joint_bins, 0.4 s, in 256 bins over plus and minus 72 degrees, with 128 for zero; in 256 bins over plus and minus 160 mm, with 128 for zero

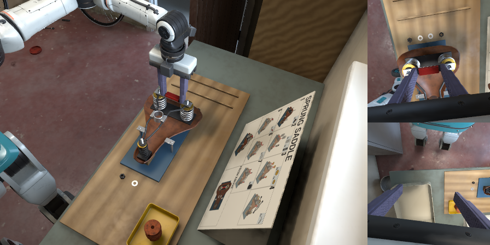R joints 130 14 -91 94 -51 96 -98, 342 -6 389, 0 0 -100, 0 100 0, 128. L joints 62 93 -62 92 92 -90 -80, 354 577 160, 0 0 -100, 98 18 0, 58. Torso joints 384. Base. Camera 746 100 870, -34 47 -81, 79 61 2

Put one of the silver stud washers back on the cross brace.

128 128 128 128 128 128 128 255 130 128 131 127 128 124 127 52 128 128 128 128
